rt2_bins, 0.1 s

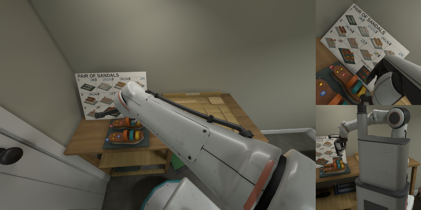R 170 547 930, 3 4 -100, 52 85 5, 24, tips 22 35 176, 22 98 177, 9 62 104, -14 57 92, -30 56 84. Base. Head 43 46. Camera -1 213 1386, 51 47 -72, 68 -73 0

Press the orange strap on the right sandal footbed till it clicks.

0 124 137 125 130 127 118 193 128 128 128 128 128 128 128 128 128 128 128 128 127 128 128 128 128 128 128 128
